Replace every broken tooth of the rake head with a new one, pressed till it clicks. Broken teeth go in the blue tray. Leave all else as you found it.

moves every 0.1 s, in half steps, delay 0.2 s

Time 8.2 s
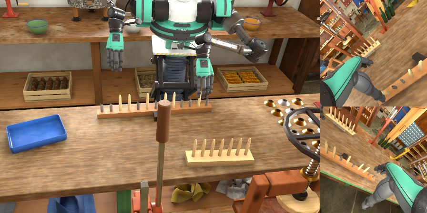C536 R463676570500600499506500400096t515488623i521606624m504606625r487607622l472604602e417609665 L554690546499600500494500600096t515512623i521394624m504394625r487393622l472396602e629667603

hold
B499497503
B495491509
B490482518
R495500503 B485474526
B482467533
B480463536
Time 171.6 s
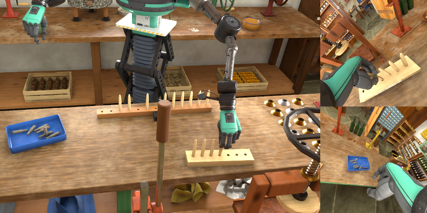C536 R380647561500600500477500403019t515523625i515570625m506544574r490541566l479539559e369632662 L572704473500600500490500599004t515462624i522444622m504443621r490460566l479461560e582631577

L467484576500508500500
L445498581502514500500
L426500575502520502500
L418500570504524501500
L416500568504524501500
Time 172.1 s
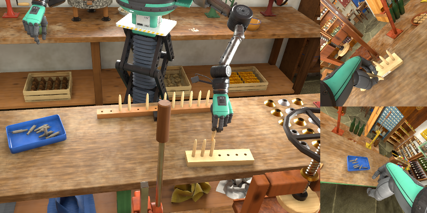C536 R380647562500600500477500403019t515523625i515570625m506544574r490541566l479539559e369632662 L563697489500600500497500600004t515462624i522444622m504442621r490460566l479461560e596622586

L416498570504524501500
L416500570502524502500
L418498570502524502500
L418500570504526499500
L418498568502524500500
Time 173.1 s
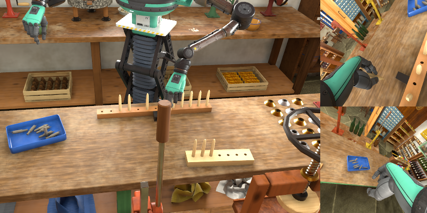C536 R380647562500600500477500403019t515523625i515570625m506544574r490541566l479539559e369632662 L520696527501600503540497591004t515462624i522444622m504442621r490460566l479461560e599620591

L455502569
L471506565502504502500
L485512548
L494520530
L497520515
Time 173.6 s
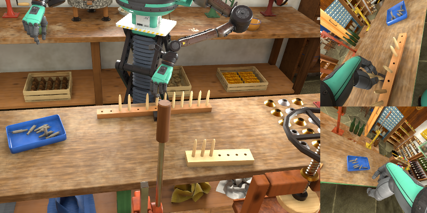C536 R380647562500600500477500403019t515523625i515570625m506544574r490541566l479539559e369632662 L508697545501600504551496586004t515462624i522444622m504442621r490460566l479461560e598623590

L499516504
L500508500
hold
hold
hold
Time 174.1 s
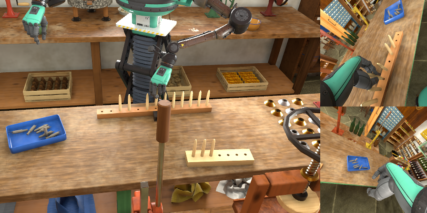C536 R380647562500600500477500403019t515523625i515570625m506544574r490541566l479539559e369632662 L507701548501600505551495586004t515462624i522444622m504442621r490460566l479461560e597625591

hold
L502500498
L502504498
L502508498
L500510500
L500510500
L502510498
L502510498
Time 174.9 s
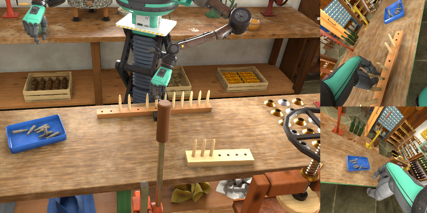C536 R380647562500600500477500403019t515523625i515570625m506544574r490541566l479539559e369632662 L507703547501600505551495586004t515462624i522444622m504442621r490460566l479461560e597626591

L500510500500500498500
L498510502498500498500
L496510503495500497500
L496510503
L498512502497500496500
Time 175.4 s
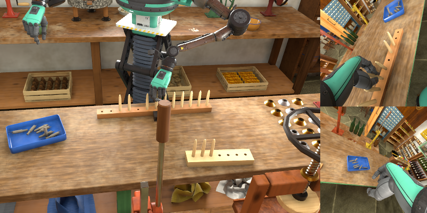C536 R380647562500600500477500403019t515523625i515570625m506544574r490541566l479539559e369632662 L508706547502600504551495586004t515462624i522444622m504442621r490460566l479461560e596628591

L500512500
L500508500
hold
hold
Lt500492498m500504498
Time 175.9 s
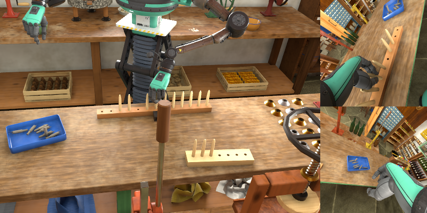C536 R380647562500600500477500403019t515523625i515570625m506544574r490541566l479539559e369632662 L507708547504600502550496586004t515462624i522444622m504442621r490460566l479461560e595630591

Lt500497499i500501499m500502499
Lt500501500i500499500m500499500
Lt500501500
Lt500502500i500498500m500498500
Lt500502499i500497500m500498500
Lt500505500i500495501m500495501
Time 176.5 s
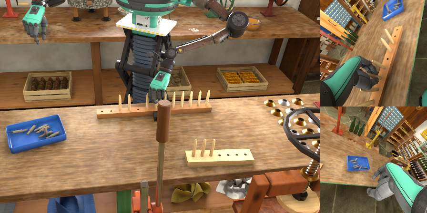C536 R380647562500600500477500403019t515523625i515570625m506544574r490541566l479539559e369632662 L507709547504600502550496586007t515464624i522443622m504441621r490460566l479461560e595630591

Lt500511500i501490502m501490502
Li501491502m501491503
Lt500507500i501494502m501494503
Lm501499502
hold
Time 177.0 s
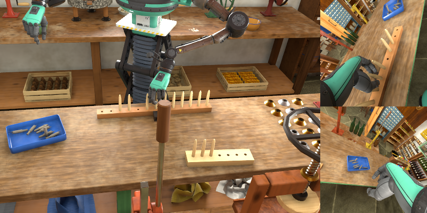C536 R380647562500600500477500403019t515523625i515570625m506544574r490541566l479539559e369632662 L507709547504600502550496586026t515473624i523433624m505432623r490460566l479461560e595630591

L500498500
L500482500
L500458500m500499500
L502430498
L503410495500498500500
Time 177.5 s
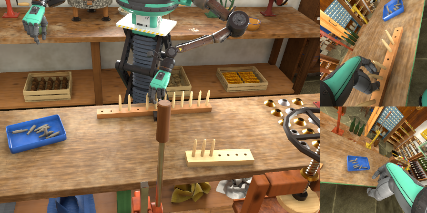C536 R380647562500600500477500403019t515523625i515570625m506544574r490541566l479539559e369632662 L507706548504600502550496586030t515476624i523430625m506431625r490460566l479461560e595630591

L521424473500492500500
L545454442500486500500
L561480420500482502500
L566494415500480502500
L570500412498478500500
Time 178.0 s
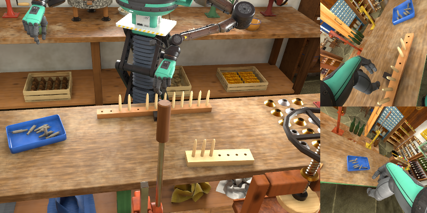C536 R380647562500600500477500403019t515523625i515570625m506544574r490541566l479539559e369632662 L513689539504600502544497590031t515476624i523431625m506430625r490460566l479461560e599619591

L570500412498478500500
L568500414498478500500
L566498415498478500500
L568500413498478500500
L570500412498480500500
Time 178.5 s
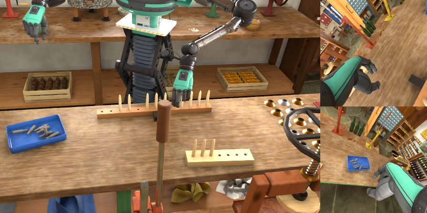C536 R380647562500600500477500403019t515523625i515570625m506544574r490541566l479539559e369632662 L531689516502600502526498597031t515476624i523431625m506430625r490460566l479461560e600616591

L568500413498480500500
L568498414498478500500e479516476
L568500414498478500500e474516473
L568498413496478501500
L563500420496478499500
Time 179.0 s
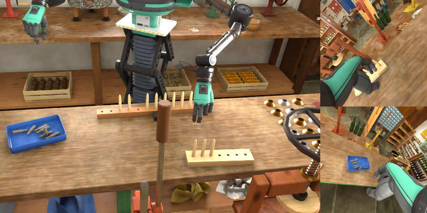C536 R380647562500600500477500403019t515523625i515570625m506544574r490541566l479539559e369632662 L549689492501600502506498600031t515476624i523431625m506430625r490460566l479461560e596620586

L556502427498478498500
L542512446498486498500
L524522467498494498500
L511520485
hold
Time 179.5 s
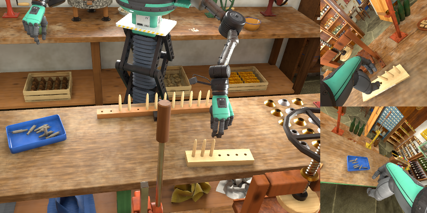C536 R380647561500600500477500403019t515523625i515570625m506544574r490541566l479539559e369632662 L563691473500600500490500599031t515476624i523431625m506430625r490460566l479461560e586626578

hold
hold
hold
L500518500t500497500i500503500m500503500
L498538498i500501500m500501500
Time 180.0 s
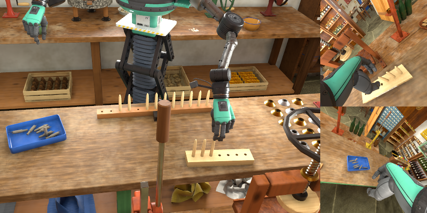C536 R380647562500600500477500403019t515523625i515570625m506544574r490541566l479539559e369632662 L564692472500600500490500599031t515476624i523431625m506430625r490460566l479461560e584627577

L496558501t500499500i500501500m500501500
L498566500t500498500m500501500
L500558500t500494499i500503500m500503500r500499498l500500499
L500540500t500499500i500499500m501500500r500499500l501500500
L500520500500500500500t500496499i500502499m500502499r500500499l500500499
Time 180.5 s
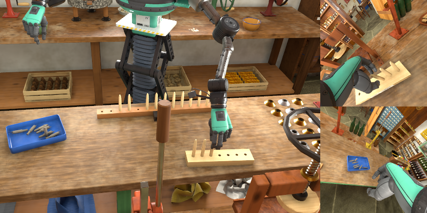C536 R380647562500600500477500403019t515523625i515570625m506544574r490541566l479539559e369632662 L563705472500600500490500599026t515473624i523432625m506432625r490460566l479461560e580632576

Lt500503500i501500500m500500501r500500501l500500501
Lt500503501i500500501m500500501
hold
Lt500496500i498502500m499503500
Lt500494500i498505499m499505498
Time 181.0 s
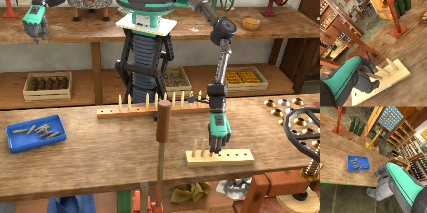C536 R380647562500600500477500403019t515523625i515570625m506544574r490541566l479539559e369632662 L563709472500600500490500599025t515473624i524433626m506433626r490460566l479461560e578634575

Lt500493500i499505499m499505498
Lt500494500i500505499m499505498
Lt501493499i500505499m499505498
Lt501492498i499505498m499505497
Lt501492498i499505498m500505497
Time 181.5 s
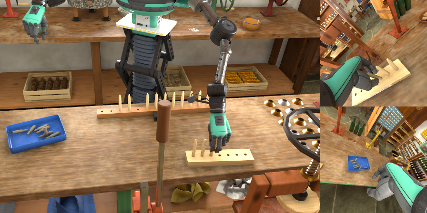C536 R380647562500600500477500403019t515523625i515570625m506544574r490541566l479539559e369632662 L563709472500600500490500599011t515465624i522439625m505439623r490459566l479461560e578634575

Lt501491498i499505498m500505497
hold
Lt500490497i500505498m500505498
Lt499490497m500504498
L500500500
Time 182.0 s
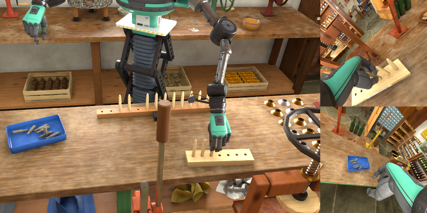C536 R380647562500600500477500403019t515523625i515570625m506544574r490541566l479539559e369632662 L563709472500600500490500599004t516461624i521441624m504443621r490459566l479461560e578634575

hold
L500496500
L500482500
L500462502
L497446517
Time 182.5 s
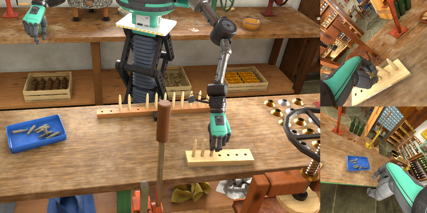C536 R380647562500600500477500403019t515523625i515570625m506544574r490541566l479539559e369632662 L563708472500600500490500599004t515461624i522442623m504442621r490459566l479461560e578634575

L493442534
L475462558500504500500
L454484575502510502500e550468537
L430498576502516502500e536474527
L414500569502520502500
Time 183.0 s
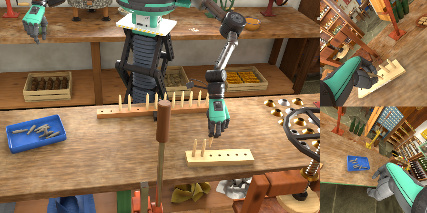C536 R380647562500600500477500403019t515523625i515570625m506544574r490541566l479539559e369632662 L560697481501600500491501600004t515461624i522442623m504442621r490459566l479461560e588628581

L405502563504522499500
L404500561504524499500
L404498561502524502500
L407498562502522502500
L407500562502522500500
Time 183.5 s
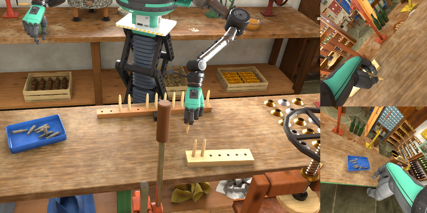C536 R380647562500600500477500403019t515523625i515570625m506544574r490541566l479539559e369632662 L537697499501600501511499599004t515461624i522442623m504442621r490459566l479461560e593625585

L407500562502524500500
L407498562502524502500
L405498563504522501500
L406498560502522500500e472524483
L408498560502524500500e470524482
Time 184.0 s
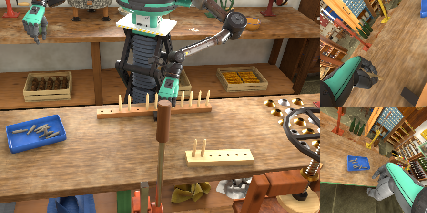C536 R380647562500600500477500403019t515523625i515570625m506544574r490541566l479539559e369632662 L513697516501600502531497595004t515461624i522442623m504442621r490459566l479461560e591630585

L415500562502524500500e471526486
L423500565502520502500e471526490
L442500567502512502500
L463504567
L481514555
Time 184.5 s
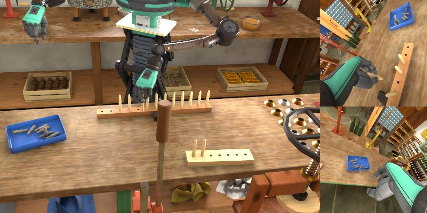C536 R380647562500600500477500403019t515523625i515570625m506544574r490541566l479539559e369632662 L490697533502600504549496587004t515461624i522442623m504442621r490459566l479461560e583637581

L491520537
L497520517
L499516504
hold
hold
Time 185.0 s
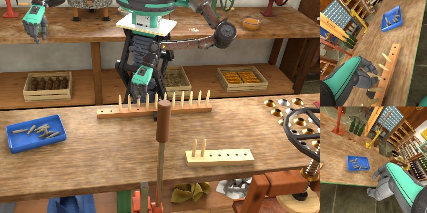C536 R380647562500600500477500403019t515523625i515570625m506544574r490541566l479539559e369632662 L486700544502600504550495587004t515461624i522442623m504442621r490459566l479461560e581641583

L500500500
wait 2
L500500500
L498504502
L498508502
L498510502
L500510500
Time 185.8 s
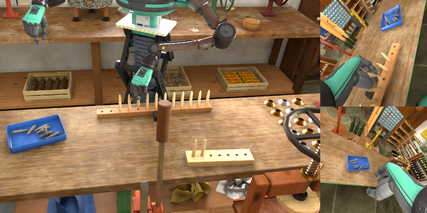C536 R380647562500600500477500403019t515523625i515570625m506544574r490541566l479539559e369632662 L486702544502600504550495587004t515461624i522442623m504442621r490459566l479461560e581641583

L500510498
L501510496
L502510498498500500500
L502510502
L501510504498500500500
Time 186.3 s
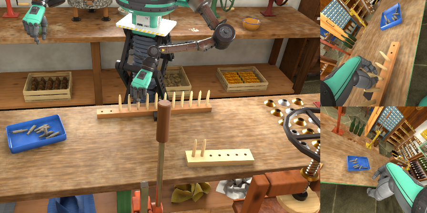C536 R380647562500600500477500403019t515523625i515570625m506544574r490541566l479539559e369632662 L486705544502600504550495587004t515461624i522442623m504442621r490459566l479461560e580642583

L500510502496500503500
L500512502
L502512500
hold
L500502500
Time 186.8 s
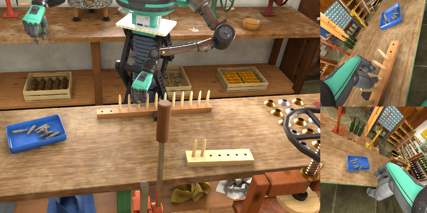C536 R380647562500600500477500403019t515523625i515570625m506544574r490541566l479539559e369632662 L486708544501600502550498587004t515461624i522442623m504442621r490459566l479461560e581643585

hold
hold
Lt500492497m500504498
Lt500497499i500502499m500502499
Lt500501500i500499500m500499500
Lt500501500
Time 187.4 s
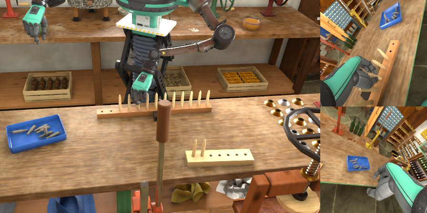C536 R380647562500600500477500403019t515523625i515570625m506544574r490541566l479539559e369632662 L486709544501600502550498587004t515461624i522442623m503442621r490459566l479461560e581644585

Lt500502500i500498500m500498500
Lt500502500i500497500m500498500
Lt500505500i500495501m500495501
Lt500512500i501490501m501490502
Li501492502m502491503
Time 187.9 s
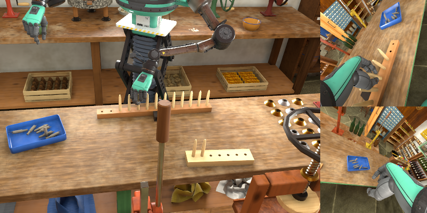C536 R380647562500600500477500403019t515523625i515570625m506544574r490541566l479539559e369632662 L486709544501600502550498587009t515464624i522440623m503440622r490459566l479461560e581644585

Lt500508500i501495501
Li501499501m502499502
hold
L500498500m501500500
L500482500
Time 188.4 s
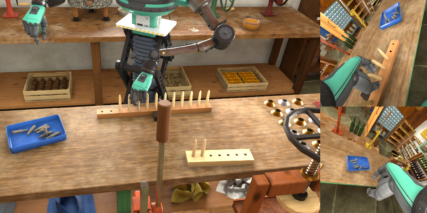C536 R380647562500600500477500403019t515523625i515570625m506544574r490541566l479539559e369632662 L486709544501600502550498587031t515476624i523430625m505430625r490459566l479461560e581644585

L500462500
L500436500
L504416497
L520424479500496500500
L544446454500490500500e525456493
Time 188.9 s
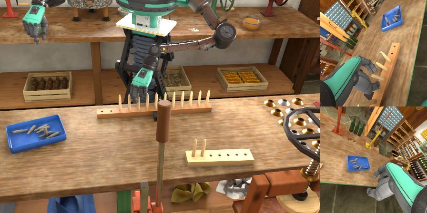C536 R380647562500600500477500403019t515523625i515570625m506544574r490541566l479539559e369632662 L486701544501600502550498587031t515476624i524430625m506430625r490459566l479461560e582641584

L562472436500484500500
L571490426500480500500
L574500423500480498500
L574500423500482498500
L573498426498482500500
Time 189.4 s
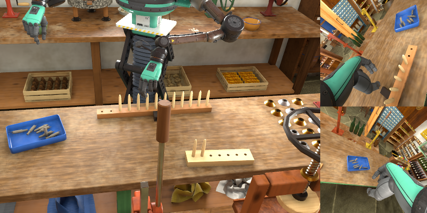C536 R380647562500600500477500403019t515523625i515570625m506544574r490541566l479539559e369632662 L498689532500600502540498592031t515476624i524430625m506430625r490459566l479461560e588632583

L573498426498480500500
L574500425498480500500
L574500423498480500500
L574500423500482498500
L572500424500482498500
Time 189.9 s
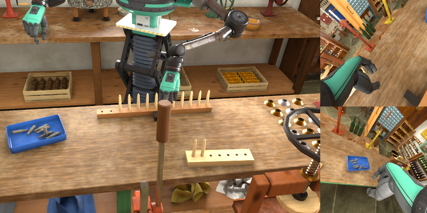C536 R380647562500600500477500403019t515523625i515570625m506544574r490541566l479539559e369632662 L517689511500600501524499597031t515476624i524430625m506430625r490459566l479461560e592627584

L572498424498480500500e491496487
L573498426498480500500
L574498425498480498500
L573500426498480498500
L567500431498482498500
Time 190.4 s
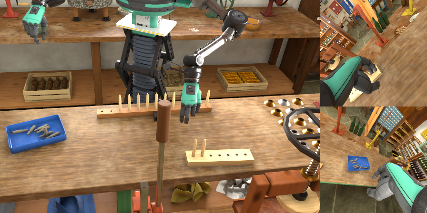C536 R380647562500600500477500403019t515523625i515570625m506544574r490541566l479539559e369632662 L537689490500600501506499600031t515476624i524430625m506430625r490459566l479461560e590626581

L560502437498482498500
L544512454498486498500
L525522472
L512518487
hold
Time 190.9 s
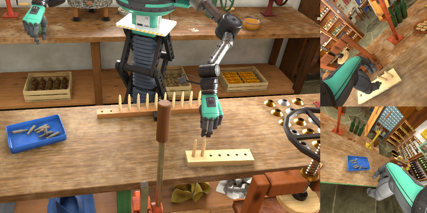C536 R380647562500600500477500403019t515523625i515570625m506544574r490541566l479539559e369632662 L553690473500600500490500599031t515476624i524430625m506430625r490459566l479461560e582629576

hold
hold
hold
L498518500i500501500
L498538502t500495499i500503499m500502499r500500499l500500499
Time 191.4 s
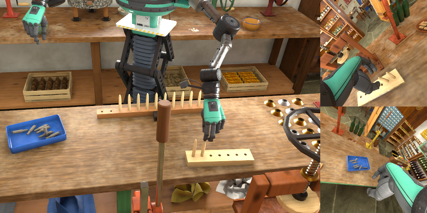C536 R380647562500600500477500403019t515523625i515570625m506544574r490541566l479539559e369632662 L554692471500600500489500599031t515476624i524430625m506430625r490459566l479461560e580630575

L496558503t500498500i500503500m500502500r500501500
L498566500t500498500i500501500m500501500
L498560500t500495499i499502500m500502500r500500499l500500499
L500542500t499500500i500501500m500500501r500499500l501500500
L500520500t500496500i500503500m500502500r500499499
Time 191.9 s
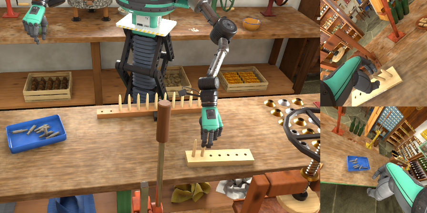C536 R380647562500600500477500403019t515523625i515570625m506544574r490541566l479539559e369632662 L554703471500600500489500599026t515474624i524433625m506432625r490460566l478461559e577634574

L500506502t500502501i500499500m500501500r500500501l500500501
Li500499500
hold
Lt500495500i498502500m499503500
Lt500494500i498505499m499505498
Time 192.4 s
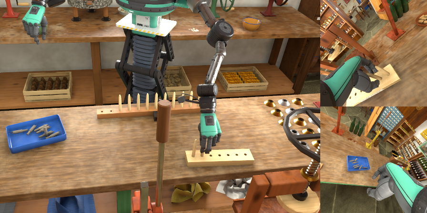C536 R380647562500600500477500403019t515523625i515570625m506544574r490541566l479539559e369632662 L554709471501600500489500599023t515472624i524434625m506433625r490460566l479461560e574636574

Lt500493500i499505499m499505498
Lt501493499i500505499m499505498
Lt501492499i500505499m499505498
Lt502491498i499505498m499505497
Lt501491498i499505498m499505498
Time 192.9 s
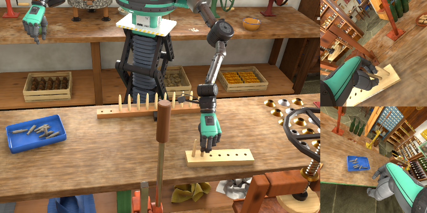C536 R380647562500600500477500403019t515523625i515570625m506544574r490541566l479539559e369632662 L554709471501600500489500599011t515465624i522439624m505439623r490460566l478461560e574636574

Lt501490497i499505498m500505497
Lt500490497
Lt500489496
Li500505498
hold
